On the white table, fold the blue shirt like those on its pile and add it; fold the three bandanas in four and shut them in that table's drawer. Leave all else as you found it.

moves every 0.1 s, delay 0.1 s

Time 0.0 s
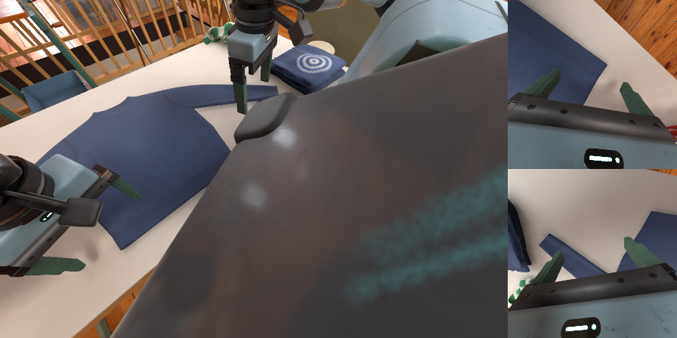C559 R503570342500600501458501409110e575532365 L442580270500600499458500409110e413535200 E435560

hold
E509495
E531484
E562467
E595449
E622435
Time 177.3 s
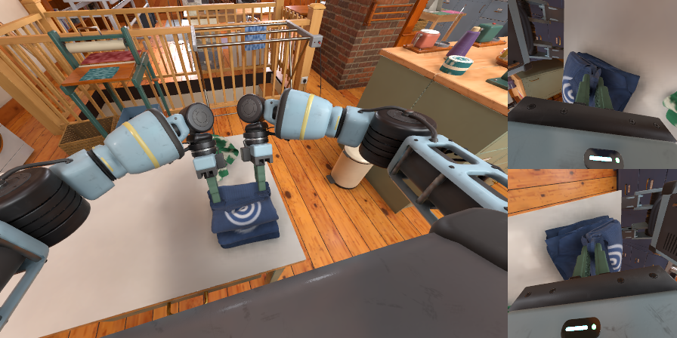C550 R508611325510580441525440424010e571560322 L478610317521580443484560578011e422563286 E485550

R502501492493499498500e495499500 L502502492493500498500e503500502
R502502494495500498500e497499500 L501502494495501499500e503500501
R501502497497500499500 L501501497497501499500e503500501
hold
hold
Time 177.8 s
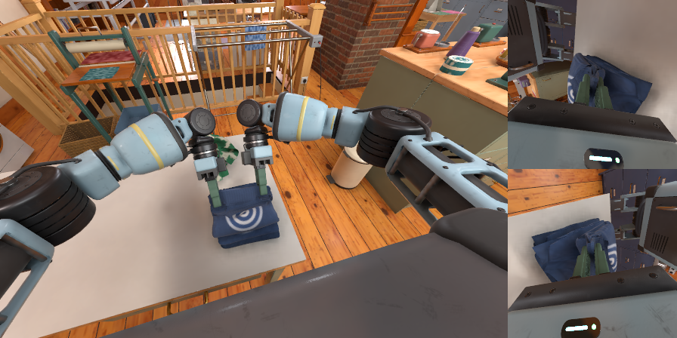C550 R509611322513572432524431432010e569560322 L479611314523572435486569571011e424563286 E485550

hold
hold
R500498500500500500540 L500498500500500500540
R500496501500500500540 L500496500499500500540
R500496501500500500539 L499496500499499500534
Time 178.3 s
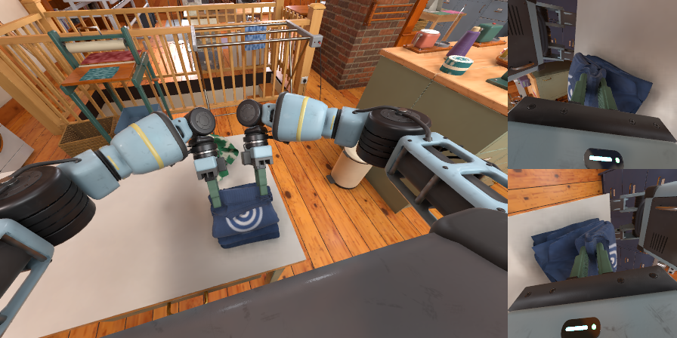C550 R509611322513572432524431432030e569559322 L479610314523572434486569571035e424563286 E485550

R500496500 L500496500
R499495500 L500496501
R500495501 L500496501
R500496501e499494501 L500496500
R500496501e499492501 L500496500e499493501
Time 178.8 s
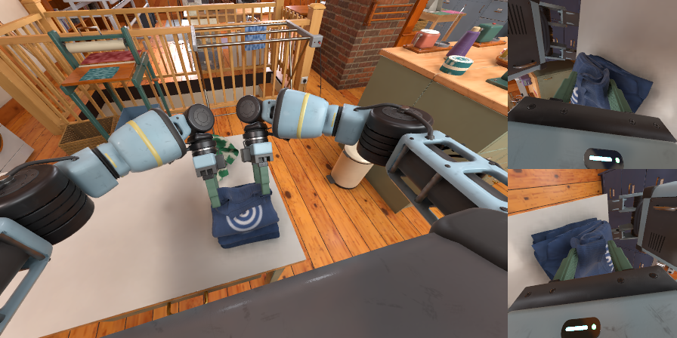C550 R509608322513572432524431432055e569558322 L479608314523572434486569571055e423562286 E485550

Re499495501
hold
L500500500
hold
hold
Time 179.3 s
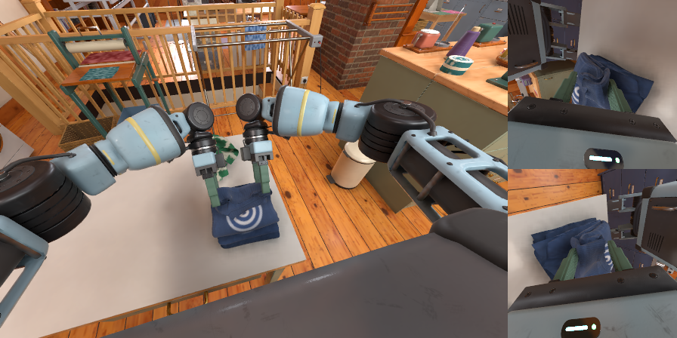C550 R509608322513572432524431432055e569556323 L479607314523572434486569571055e423560287 E485550

R500499500502501500530 L500499500503500501530
R500499499505501501500 L500499500506500502500
R500499499509501502500 L500499499509499503500
R500499499512501503500 L500499499511499503500
R500498499513501504500 L500499499513499503500
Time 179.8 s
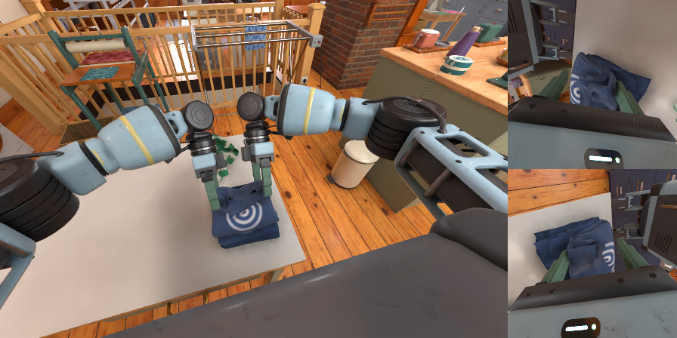C550 R509607322510580441524441423085e573554323 L479607314521580444483559579085e418558286 E485550

R501499499512501504500 L500499500513499504500
R501500499512501503500 L499500500513499504500e487488496
R500501499513501503500 L500501499513500503500
R500502499513501503500 L500502499513500503500
R500504499512501504500 L500504499513499503500
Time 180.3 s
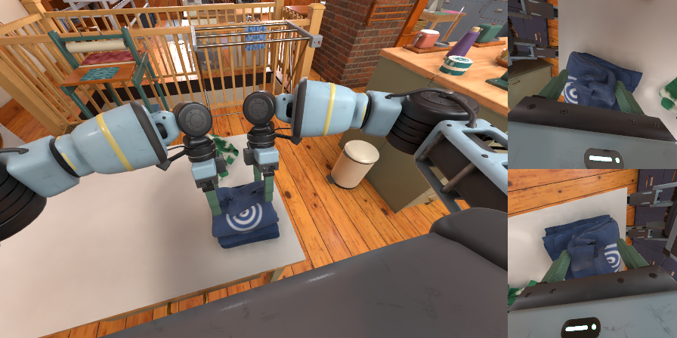C550 R509608322504593463526463411085e582550322 L479607314515593466478537591085e411553284 E485550

R500503500512501504500 L500503500513499503500
R500503499513501503500e512492498 L500503499512499504500
R501503499513501503500 L500503499512499504500
R501503500512501503500 L500503500512499503500
R499502505509501503500 L499502505510499502500
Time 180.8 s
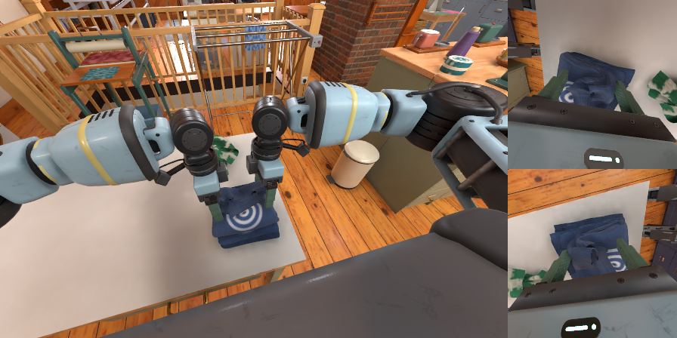C550 R509609321497599486526487404085e588547321 L479609313510599490475513596085e407550282 E485550

R497502509506501502500 L497502510507500502500e499494500
R496502515505501501500 L496502515505500502500
R495502519505500501500 L495501518505500501500
R495501519504500501500 L495501519504500501500
R495501518503500501500 L495501518503499501500
